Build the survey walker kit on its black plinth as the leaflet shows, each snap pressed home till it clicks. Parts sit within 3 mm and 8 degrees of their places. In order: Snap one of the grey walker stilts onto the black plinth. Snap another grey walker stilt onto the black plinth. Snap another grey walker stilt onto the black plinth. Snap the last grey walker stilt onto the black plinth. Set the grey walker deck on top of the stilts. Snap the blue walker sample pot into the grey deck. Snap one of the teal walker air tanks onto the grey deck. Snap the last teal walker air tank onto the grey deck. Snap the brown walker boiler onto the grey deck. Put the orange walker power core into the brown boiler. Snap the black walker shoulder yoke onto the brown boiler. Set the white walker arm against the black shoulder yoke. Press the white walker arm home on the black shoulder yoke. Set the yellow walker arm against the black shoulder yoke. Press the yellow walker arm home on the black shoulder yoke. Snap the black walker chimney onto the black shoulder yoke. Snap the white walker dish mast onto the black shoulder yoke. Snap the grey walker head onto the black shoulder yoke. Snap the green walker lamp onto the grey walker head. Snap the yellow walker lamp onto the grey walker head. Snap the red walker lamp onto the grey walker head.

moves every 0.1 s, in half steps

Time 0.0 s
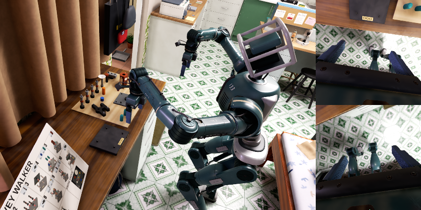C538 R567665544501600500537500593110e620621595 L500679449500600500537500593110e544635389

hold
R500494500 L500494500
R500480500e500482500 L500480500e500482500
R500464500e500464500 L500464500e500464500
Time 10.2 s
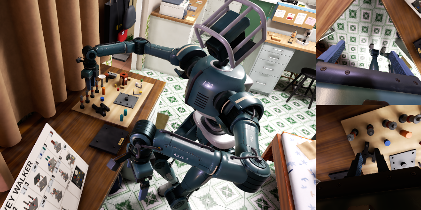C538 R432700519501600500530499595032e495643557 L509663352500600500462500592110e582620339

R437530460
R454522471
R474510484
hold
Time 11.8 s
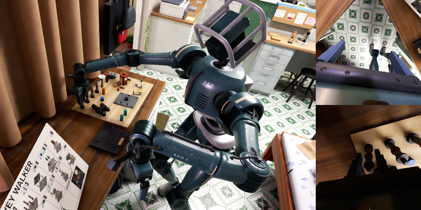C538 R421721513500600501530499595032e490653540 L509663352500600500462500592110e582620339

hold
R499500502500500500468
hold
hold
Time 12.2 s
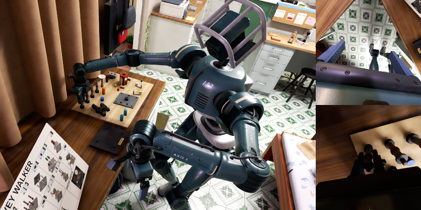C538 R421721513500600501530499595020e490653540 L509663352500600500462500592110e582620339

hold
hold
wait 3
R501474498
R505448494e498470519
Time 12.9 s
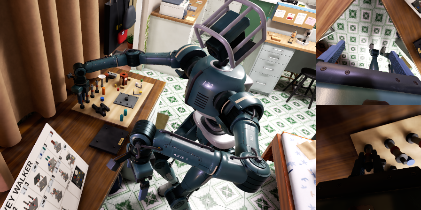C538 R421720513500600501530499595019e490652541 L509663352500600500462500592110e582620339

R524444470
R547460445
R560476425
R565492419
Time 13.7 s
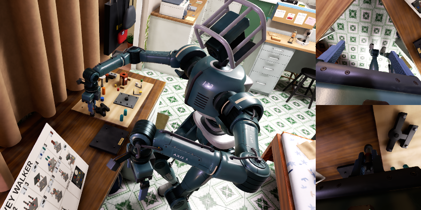C538 R444711484499600501530499595019e490650543 L509663352500600500462500592110e582620339

R569500414e492506468
R569502414e490508458
R568502413
R566500415
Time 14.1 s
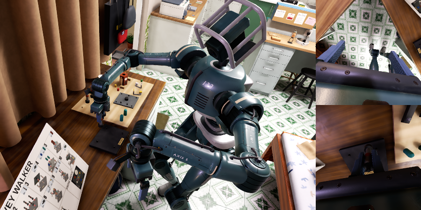C538 R459711466499600501530499595019e488651534 L509663352500600500462500592110e582620339

R568500416
R568500416498498499500
R565502419
R558506428e499506438
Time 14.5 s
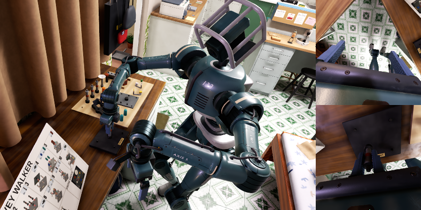C538 R474711448500600501529499596019e487654521 L509663352500600500462500592110e582620339

R540518450
R521526471
R509520489
R503508497
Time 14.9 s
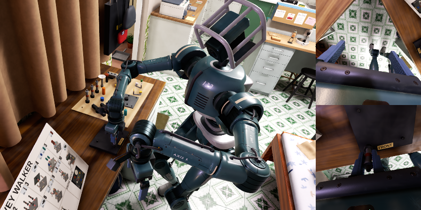C538 R479715440500600501529499596019e488656514 L509663352500600500462500592110e582620339

hold
hold
R499500502
R497502503502502501500
R497506500
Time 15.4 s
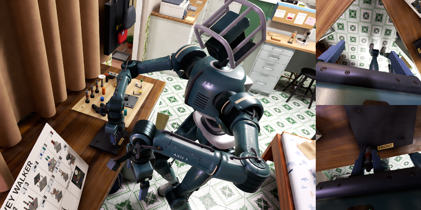C538 R479715440499600501530499596019e488656514 L509663352500600500462500592110e582620339

R498508499
R500516500
R500520500
R502520501
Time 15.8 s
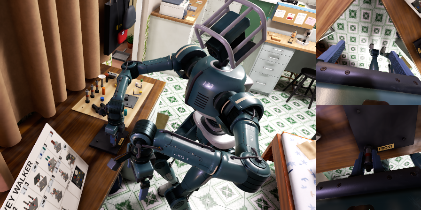C538 R479717440499600502530499595019e488657514 L509663352499600500462500592110e582620339

hold
hold
hold
R500510500
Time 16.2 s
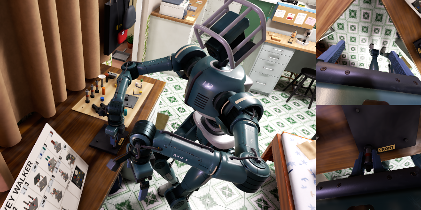C538 R479719440499600501530499595019e488658514 L509663352500600500462500592110e582620339

R498516499
R497522500
R499524502
R499516502
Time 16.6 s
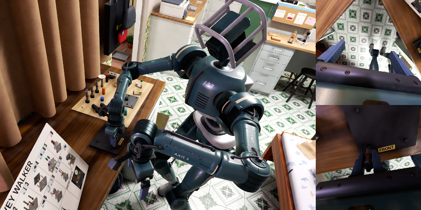C538 R479719440499600501530499595019e488658514 L509663352499600500462500593110e582620339

R499508502
R499500502
R500494500
R500492500
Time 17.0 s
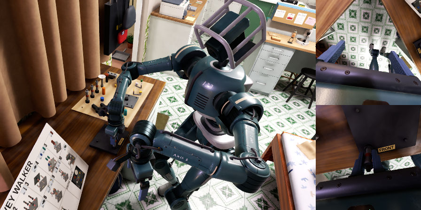C538 R479719440499600501530499595019e488658514 L509663351500600500462500592110e582620339

hold
hold
R498496499
R498498499500500500510
R500498500500500500507
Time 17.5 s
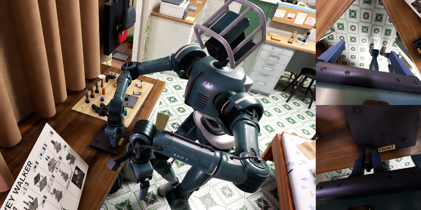C538 R479719440499600501530499595019e488658514 L509663352500600500462500592110e582620339

hold
hold
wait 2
R500502500
R500498500
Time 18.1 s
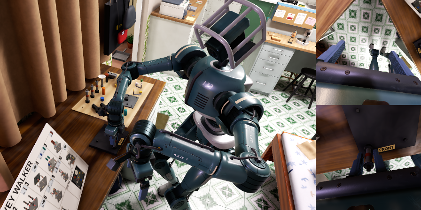C538 R479719440499600501530499595026e488658514 L509663352500600500462500592110e582620339

R500474500
R499444502
R498418506e488456506
R492408517500500500507
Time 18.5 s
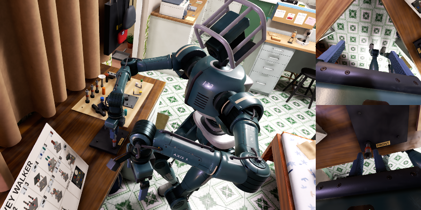C538 R479705441499600501530499595026e487653515 L509663352500600500462500592110e582620339

R471434546
R452474579
R442496594
R442504594
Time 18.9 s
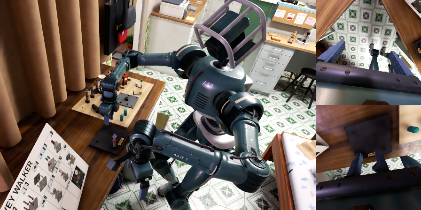C538 R468699458500600501530499595033e486649528 L509663352500600500462500592110e582620339

R441506596502498501500e512490574
R441506596e514488568
R442506594e517490562
R442506594
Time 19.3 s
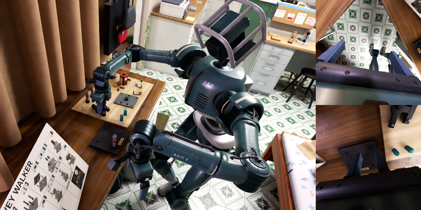C538 R454701481499600501529499596033e490646546 L509663352500600500462500592110e582620339

R441506596
R442504594
R442504594
R441506596
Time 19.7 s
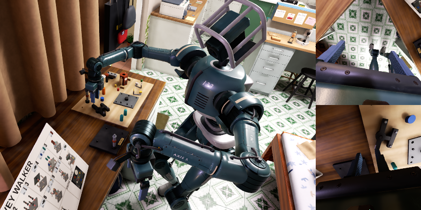C538 R443701499500600501529499596033e493646553 L509663352500600500462500592110e582620339

R442506594500500500500
R441506596e506492515
R443506593e502488510
R449508582
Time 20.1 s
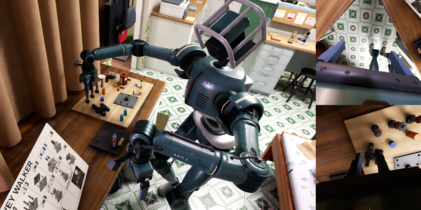C538 R431703519500600501529499596033e495644557 L509663352500600500462500592110e582620339

R460510565
R471510546
R484506523
R495502506
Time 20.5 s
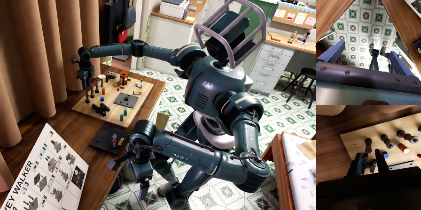C538 R425704528500600501529499596033e495644556 L509663351500600500462500592110e582620339

hold
hold
R501526498501500498500
R503550500
R502562501
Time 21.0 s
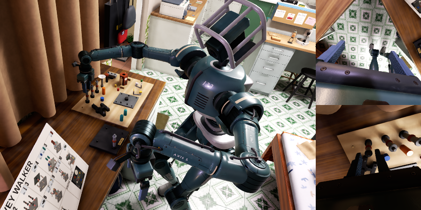C538 R426711528501600501529498596033e494647555 L509663351500600500462500592110e582620339

R502560501
R501550498
R500538500
R500520500
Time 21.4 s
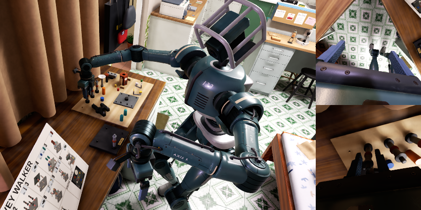C538 R426721528501600502529498596033e494651553 L509663352500600500462500592110e582620339

R500506500
hold
R498498499500500500468
hold
R500500500
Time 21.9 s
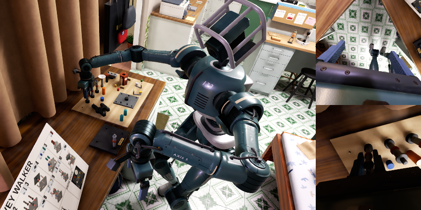C538 R426721528501600502529498596020e494651553 L509663352500600500462500592110e582620339

hold
hold
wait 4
R500476500
R505452497
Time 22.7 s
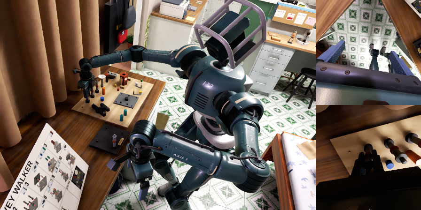C538 R426718528500600502529498596019e495650554 L509663352500600500462500592110e582620339

R524444476
R546454452e513480528
R561470437e513484526
R569486430e511492519
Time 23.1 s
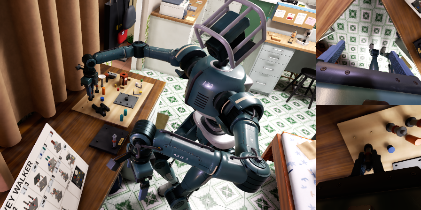C538 R434710519500600502529498596019e497647559 L509663352500600500462500592110e582620339

R573496425
R573500425
R573502425
R573502425
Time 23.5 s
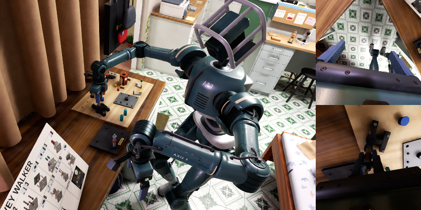C538 R450710503500600502529498596019e497648560 L509663352500600500462500592110e582620339

R572502427
R573504425
R572504427e485508470
R572502427e482506462
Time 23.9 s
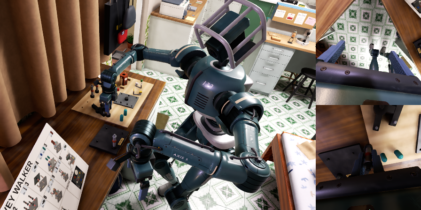C538 R466710487500600502529498596019e495650555 L509663352500600500462500592110e582620339

R572502427
R571504428
R567504433
R559508440
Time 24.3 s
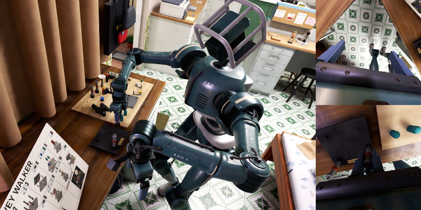C538 R481711471500600502529498596019e491653545 L509663352500600500462500592110e582620339

R541520459
R523528478
R510520490
hold
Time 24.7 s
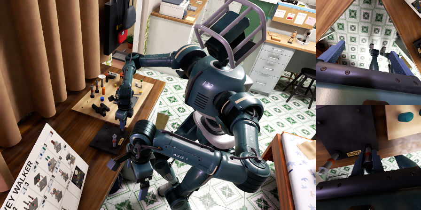C538 R487715465500600502529498596019e491657539 L509663352500600500462500592110e582620339

hold
hold
R497502500
R496502499
R497504500
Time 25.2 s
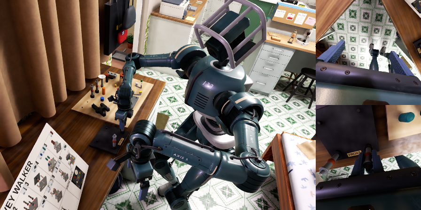C538 R487715465500600502529498596019e491657539 L509663352500600500462500592110e582620339

R500508500
R500516500
R500520500
R499516502
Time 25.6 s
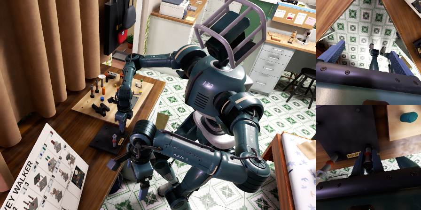C538 R487718465500600502529498596019e491658539 L509663352500600500462500592110e582620339

R500506500
hold
hold
R500512500
R500518500
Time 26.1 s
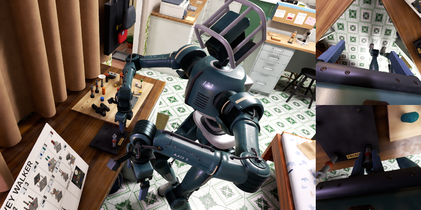C538 R487719465500600502529498596019e491658539 L509663352500600500462500592110e582620339

R500522500
R499524502498500499500
R499516502
R499508502
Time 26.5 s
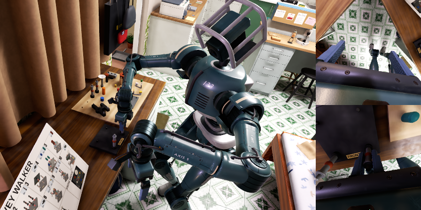C538 R487719465500600501529499596019e491659539 L509663352499600500462500592110e582620339

R499500502e497492500
R499494502
R497492500
hold
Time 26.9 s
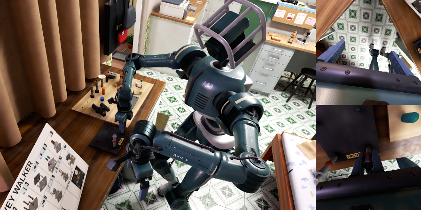C538 R487719465500600501528499596019e491658539 L509663351500600500462500592110e582620339

hold
hold
R501498498
R501502498499500502510
R500502500500500500507
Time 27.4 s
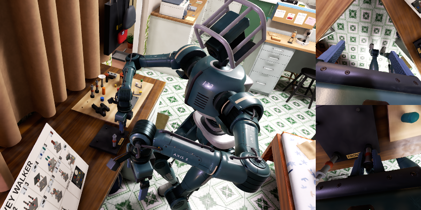C538 R487719465500600501529499596025e491658539 L509663352500600500462500592110e582620339

hold
hold
hold
hold
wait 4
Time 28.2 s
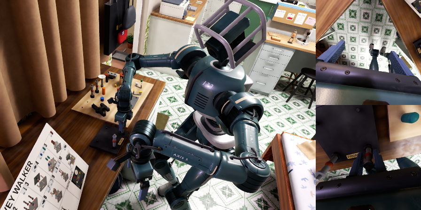C538 R487719465501600501529499596026e491658539 L509663352500600500462500592110e582620339

R502476501
R502448501
R497420503
R494412511500500500507
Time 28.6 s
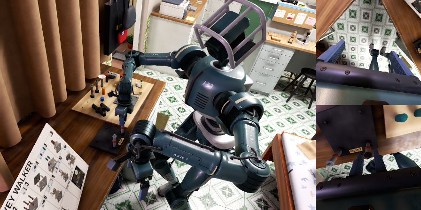C538 R486706466500600501529499596026e490654540 L509663351500600500462500592110e582620339

R473434537500502500500
R452466566500504500500
R439490582500506500500e523476567
R438500586500506500500
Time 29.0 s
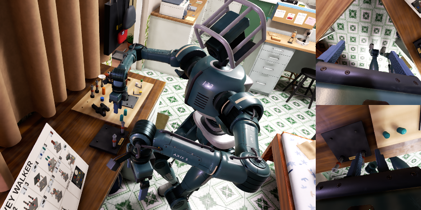C538 R476699480501600500532499595033e493648551 L509663352500600500462500592110e582620339

R437504585502506501500
R437508588502506501500
R437508585500506500500
R437506585500506500500
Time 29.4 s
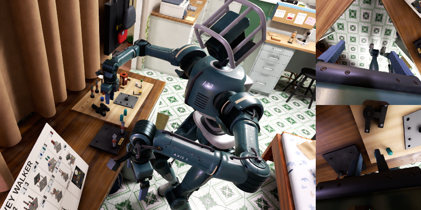C538 R463701498501600500536499593033e499646562 L509663352500600500462500592110e582620339

R435504587
R437506588502504501500
R438506583502506501500
R437506585500506500500e508490512
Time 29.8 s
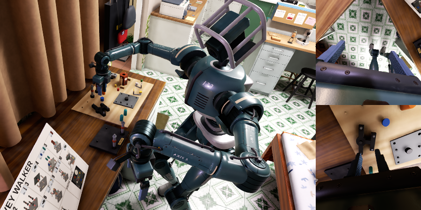C538 R449702517501600501539499592033e503644568 L509663352500600500462500592110e582620339

R437504585499506502500e505488509
R438504583500506503500
R442508582502504501500
R445508574500504500500
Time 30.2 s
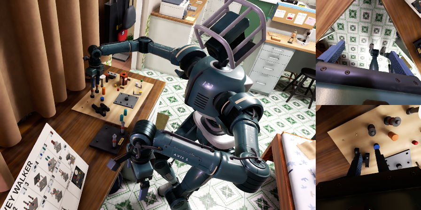C538 R436703535501600500543500590033e503643568 L509663352500600500462500592110e582620339

R458510556500504500500
R470510540
R484508520
hold
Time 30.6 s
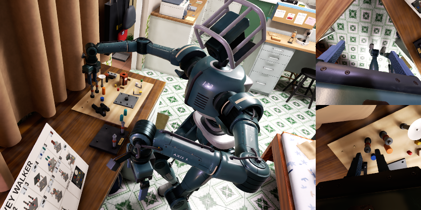C538 R431705542501600500544500590033e501644566 L509663352500600500462500592110e582620339

hold
hold
R499524502502502501500
R497548500
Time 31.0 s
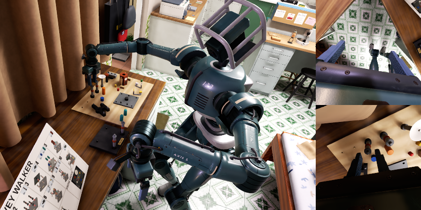C538 R430708542500600501545499589033e501645566 L509663352500600500462500592110e582620339

R498562499
R498560499
R500550500
R500536500
